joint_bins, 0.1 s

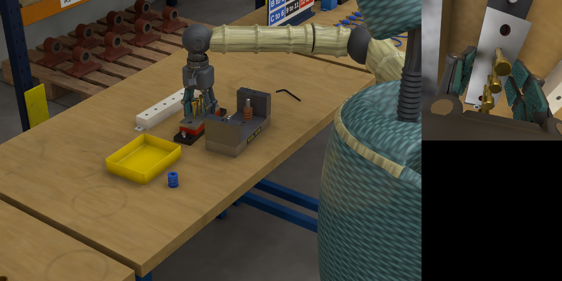R joints 89 35 94 88 90 93 -56, 831 -120 54, 0 1 -100, 94 34 0, 56. Torso joints 561. Base. Camera -605 1041 1051, 66 -55 -51, -65 -76 -3

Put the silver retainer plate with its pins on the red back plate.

128 128 128 128 128 128 128 105 128 128 128 128
